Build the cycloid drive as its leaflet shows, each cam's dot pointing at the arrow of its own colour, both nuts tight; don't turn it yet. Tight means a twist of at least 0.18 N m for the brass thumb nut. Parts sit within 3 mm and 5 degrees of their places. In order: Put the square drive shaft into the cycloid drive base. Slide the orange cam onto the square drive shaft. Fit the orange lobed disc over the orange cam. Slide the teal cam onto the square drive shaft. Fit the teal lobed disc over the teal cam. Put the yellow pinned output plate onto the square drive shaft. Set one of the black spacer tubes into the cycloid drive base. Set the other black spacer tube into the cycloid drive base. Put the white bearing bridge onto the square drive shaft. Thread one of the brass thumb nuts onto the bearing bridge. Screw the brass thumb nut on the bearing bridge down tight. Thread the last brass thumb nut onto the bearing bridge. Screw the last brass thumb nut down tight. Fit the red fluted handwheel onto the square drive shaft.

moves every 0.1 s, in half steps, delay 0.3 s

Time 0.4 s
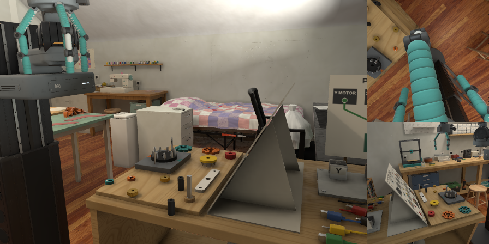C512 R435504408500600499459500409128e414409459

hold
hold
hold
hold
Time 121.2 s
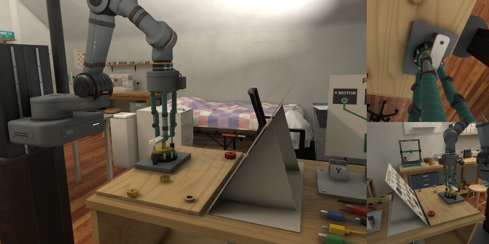C512 R484555467500600500419500442039e440449489

R500504500
R500502500
hold
hold
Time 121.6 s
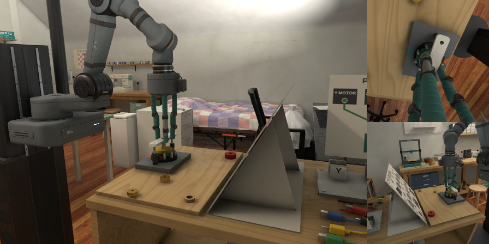C512 R485557467500600500419500442039e441450488

R500504500
R500508500
R500514500
R500518500
R500520500
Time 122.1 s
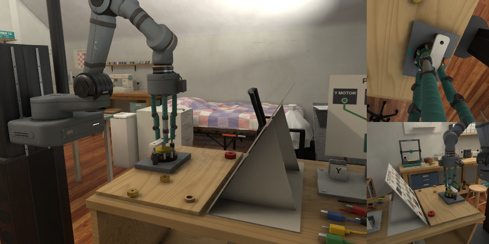C512 R485557467500600500419500442039e441450488

R500518500
R500514500
R498510500
R498510500500502500500
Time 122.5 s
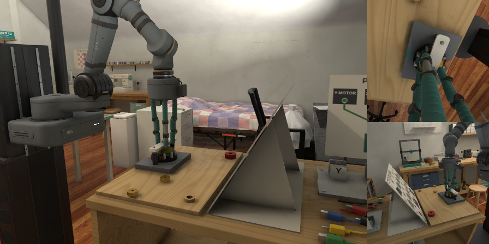C512 R485561467500600500419500442039e444451487

hold
hold
R500508500500500500510
R500508500500500500508
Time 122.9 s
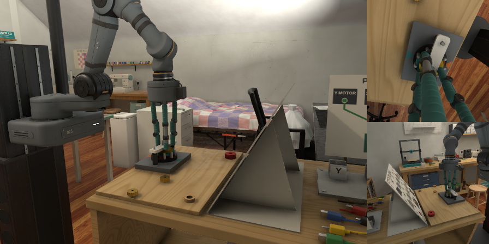C512 R485562467500600499418499442039e444451487

hold
hold
hold
R500500500
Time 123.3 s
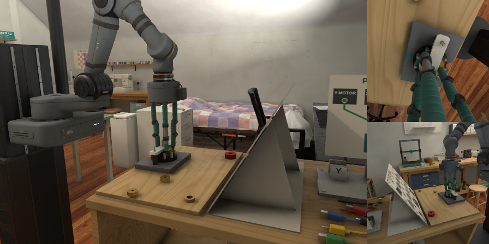C512 R485563467500600499418499442047e444451487

hold
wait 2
R500490500
R500480500
R498470496500496500500
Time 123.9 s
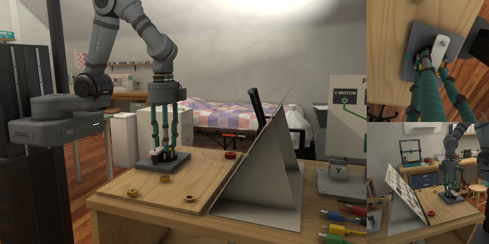C512 R485563467500600499418499442047e444451487

R501464488500490500497
R502466476502476502500
R501472460502462502495
R502488446500450500500
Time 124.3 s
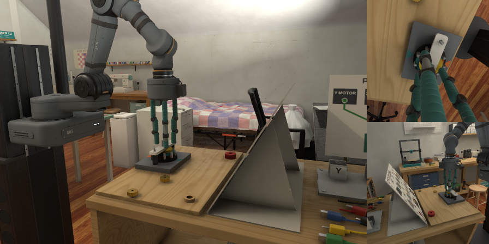C512 R484558466500600499420499440047e441450488

R502502438500442500497
R501516434500438500500
R503526432502436500500
R503536432502436500500
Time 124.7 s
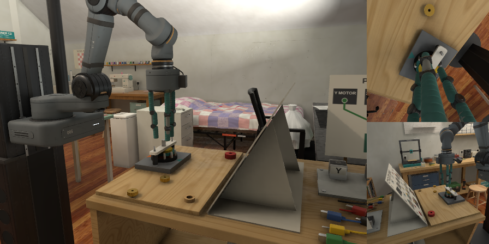C512 R485553457500600499443499418040e440450480

R503542434500438498500
R500542442500442498500
R500538450500452498500
R500528466498466498500
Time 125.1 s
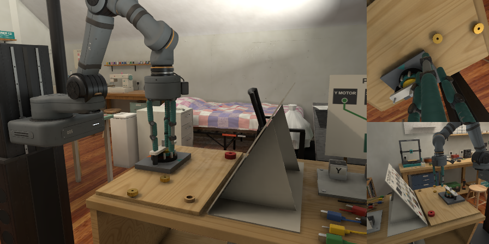C512 R485560442499600500488500401038e445454467

R501518480498480500500
R501508492500490500500
hold
hold
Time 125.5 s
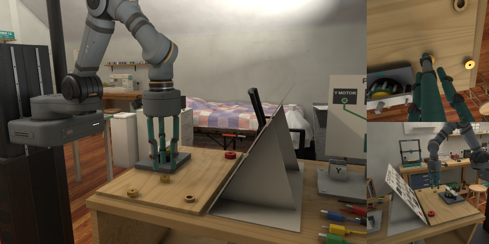C512 R485567432500600500520500402038e448457459

hold
hold
R500502500
R500504500
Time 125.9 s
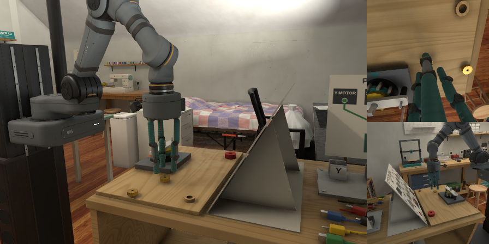C512 R485568431500600500523500403038e448457459

R500506500
R500512500
R500520500
R502522500
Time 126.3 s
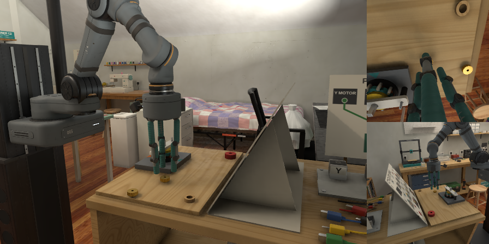C512 R485569431500600500523500403038e448458458

R502522500
R500520500
R498514500
R500508500
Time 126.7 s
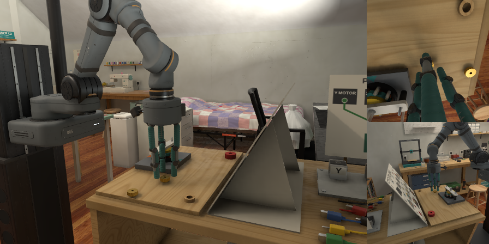C512 R486573432500600500523500403038e451460457

R500504500
hold
hold
hold
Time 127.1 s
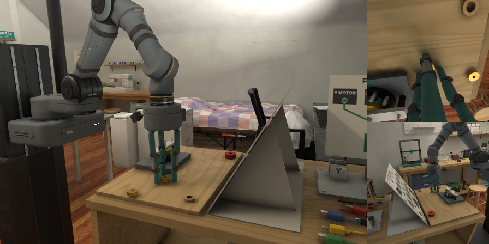C512 R486576431500600500523500403038e452460456

R500500500500502500483
hold
hold
hold
hold
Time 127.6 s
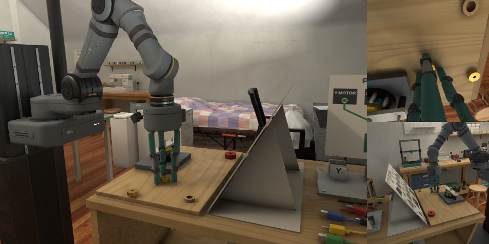C512 R485576431500600500522500402032e452460456

hold
R500500500500500500495
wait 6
R500490500
R500478502500498500500
R500462506500496500500
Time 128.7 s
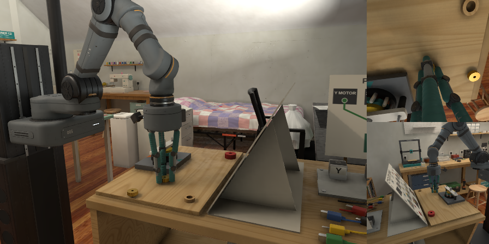C512 R485576431500600500522500402025e452460456

R501448514500490500500
R504440532500478502500
R504436552500466502500
R505438575500452500500
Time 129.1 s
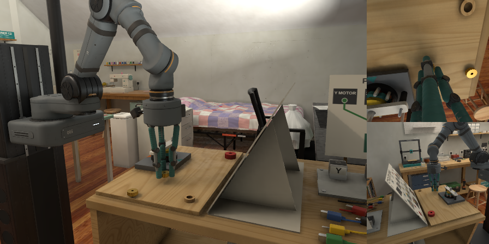C512 R486569432500600500524500403025e448457460

R506446589500442500500
R507460595502438502500
R509474597502436502500
R507490597502436502500
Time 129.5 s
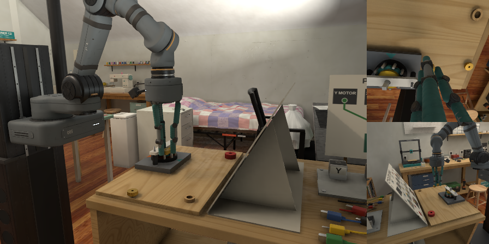C512 R486556446501600499552499415025e440451472

R505502595502438502500
R506514587502444500500
R507520573502452500500
R504520550502466500500
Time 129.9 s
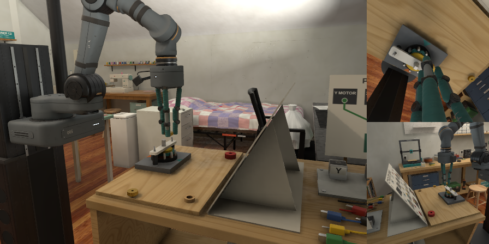C512 R488551467500600499586500449025e438449481

R502516530502480500500
R499508512502490500500
hold
hold
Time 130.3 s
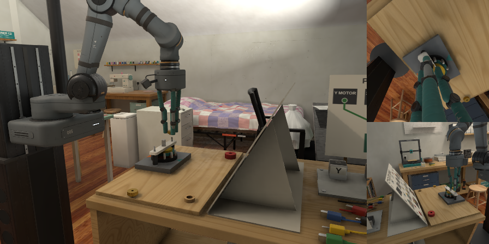C512 R489555481500600500598500479025e440450486

R502502500
R502506500
R500510500
R500512500
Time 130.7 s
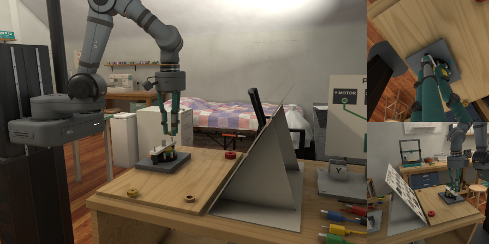C512 R489556482500600500598501482025e441450486

R500512500
R500512500
R500510500
R500508500
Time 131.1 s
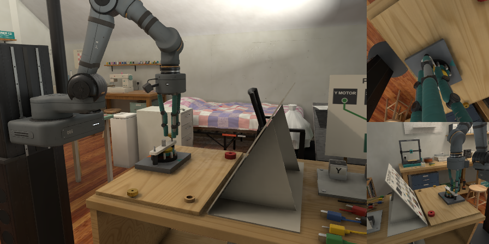C512 R490558482499600500598501481025e442450485

hold
hold
R500502500500528500500
R500502500500558500500
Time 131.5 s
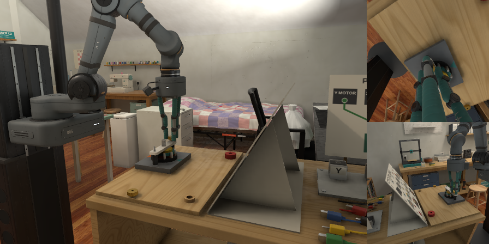C512 R489560482500600500598500481025e443450485

R500502500498584500500e505498518
R500502498498600500500
R500502500500608500500
R500502498500608500500
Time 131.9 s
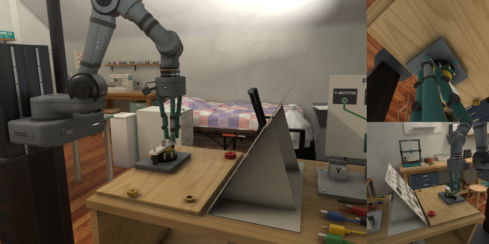C512 R489560482500600500589500454025e443450487

R500502498500608500500
R500502500500608500500
R500502500500608502500
R500502500500608502500
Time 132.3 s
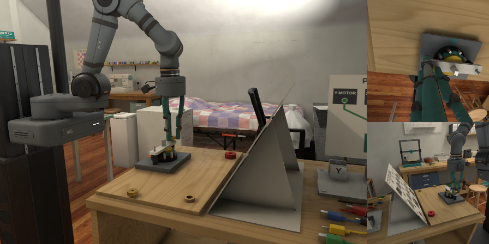C512 R489560481500600500526500404025e444450490

R500502500500608500500
R500502500500608500500
R500502500500608500500
R500502500498608500500
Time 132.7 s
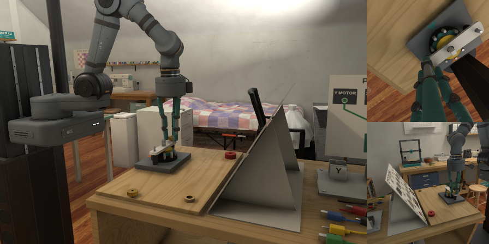C512 R489560481500600500446500416025e444450493

R500502500498608502500
R500502500500608502500
R500502500500608500500
R500502500498608500500
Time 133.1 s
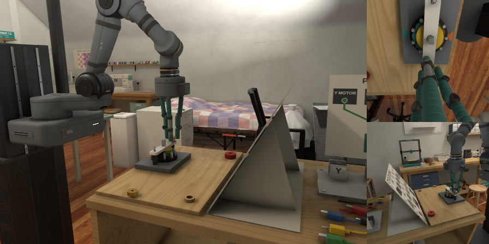C512 R489560481500600500401500483025e445451496

R500502500498610500500
R500502500500608500500
R502502500500608500500
R502502500500606502500
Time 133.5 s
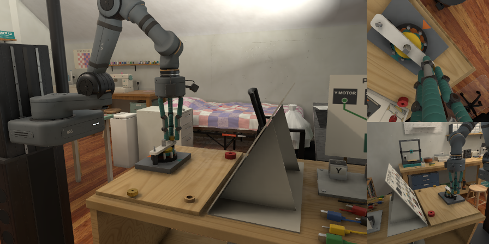C512 R489560481500600500421500561025e445451499

R502502500500590502500
R502502500500568500500
R500502500498538500500
hold
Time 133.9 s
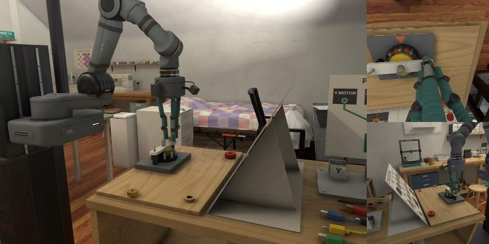C512 R489560482500600501490499600025e445452501

hold
hold
R500502500500500500510
R500502500500500500508
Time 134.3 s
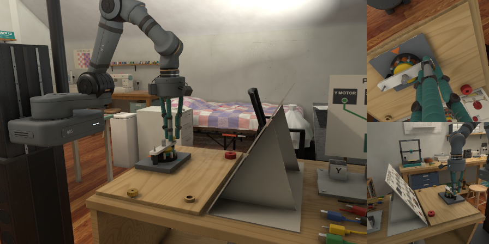C512 R489560482500600500514500599025e445452502

hold
hold
R500500500500482500500
R500500500500454500500
